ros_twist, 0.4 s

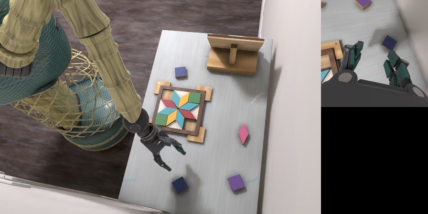R 531 -686 81, 30 -47 -83, -85 -53 -1, 67. Camera 600 -919 1077, -6 41 -91, 96 -24 -17

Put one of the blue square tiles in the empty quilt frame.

twist: {linear: {x: -0.002, y: -0.201, z: -0.021}, angular: {x: -0.02, y: -0.01, z: -0.58}}
gripper: {position: 0.067}
